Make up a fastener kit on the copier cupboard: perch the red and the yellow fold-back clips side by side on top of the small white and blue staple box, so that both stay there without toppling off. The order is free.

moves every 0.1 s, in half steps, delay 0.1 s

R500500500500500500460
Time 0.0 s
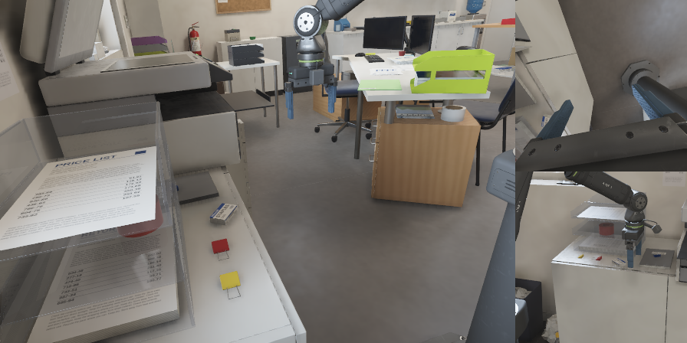C525 R533562469500600500596500527110

R496500491500500500460
R490502477500500500460
R477506453
R464510425500500500460
R457510406500500500468
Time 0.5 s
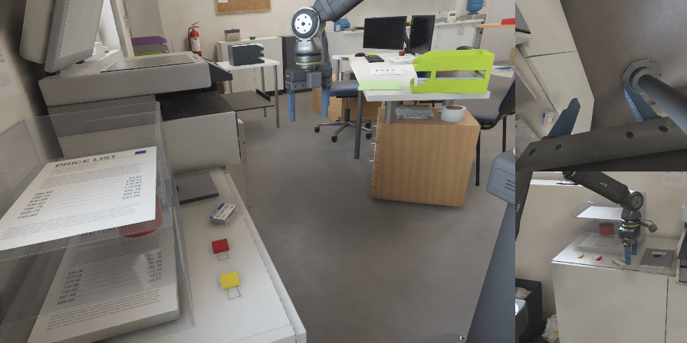C525 R530563461500600500596500527072

R456512400
R455512398
R454512401
R454512401
R456514402
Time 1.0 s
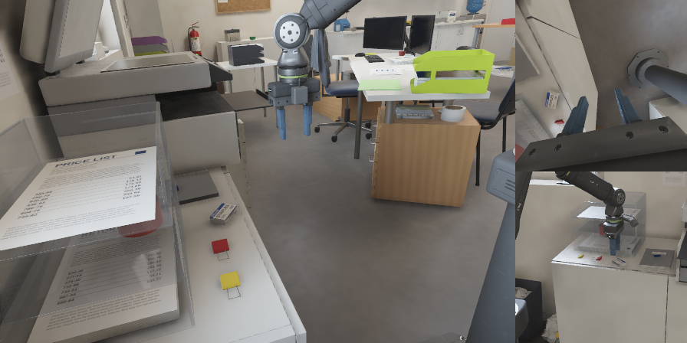C525 R516567432500600501596500527051

R456514400
R456514400
R454516403
R453516399
R456516400
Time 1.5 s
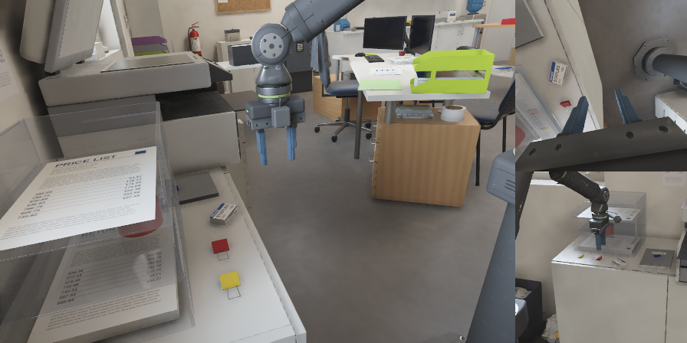C525 R505570407500600501596500527051

R456516402
R454518405
R454520403
R456524402500502500500
R456526402
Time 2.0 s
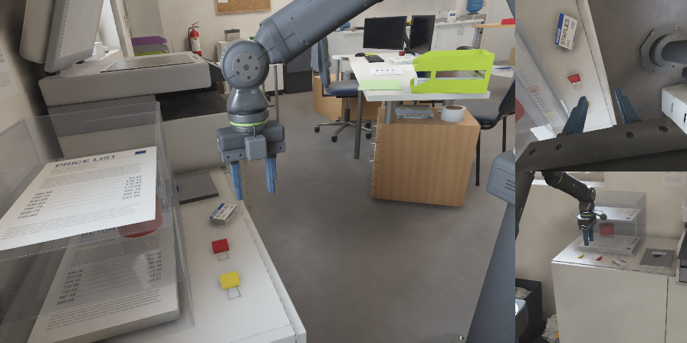C525 R493575381500600501596500527051

R460530414
R467532429498500502500
R479528453
R488518478
R497510492
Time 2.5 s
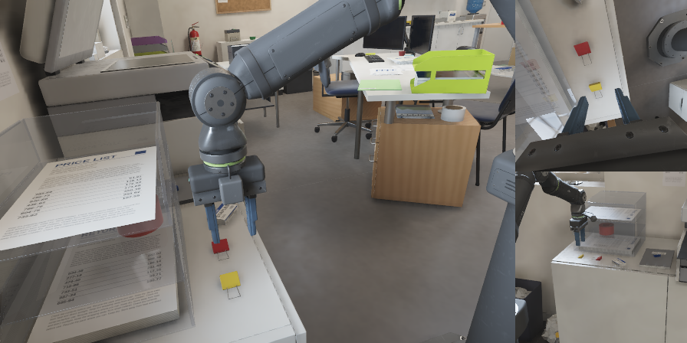C525 R485583362500600500597500526051

hold
R500502500
hold
hold
R498502498
R490514490
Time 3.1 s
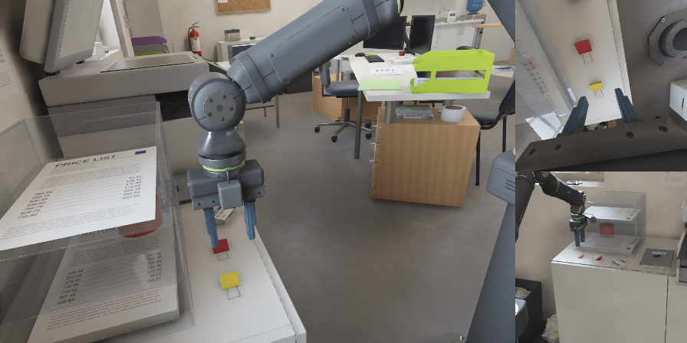C525 R484584362500600500597500526051

R481532483
R483562485
R491580494500498500500
R497572496
R500546498
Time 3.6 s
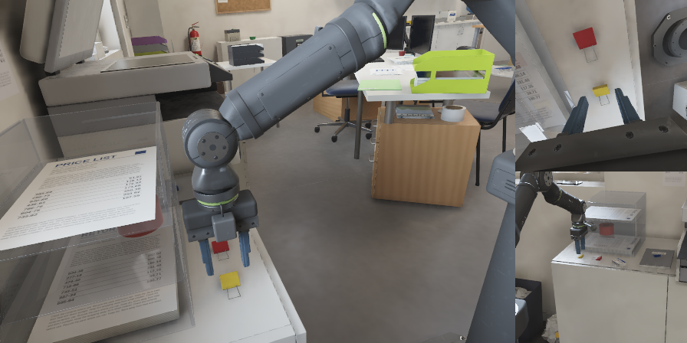C525 R481598359500600500596500527051

R500524500
R498510500
R500504500
hold
hold
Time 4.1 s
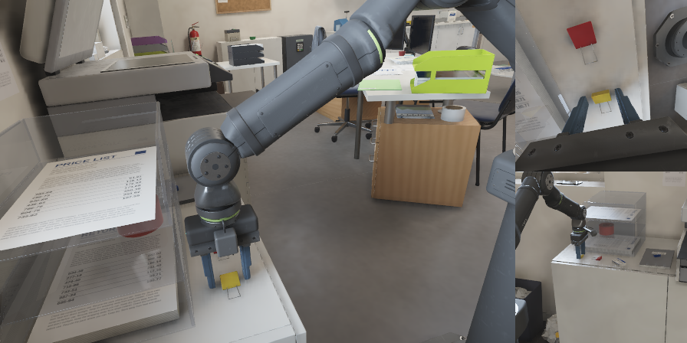C525 R481603359500600500596500527051

hold
R500500500500500500474
hold
hold
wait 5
R500492502
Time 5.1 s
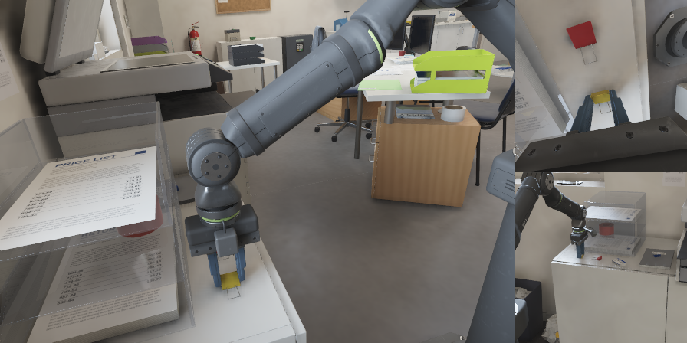C525 R481603359500600500596500527031

R498478502500500500490
R497460515500486500500
R496444535500460500500
R495446554500436500500
R493466564500420498500
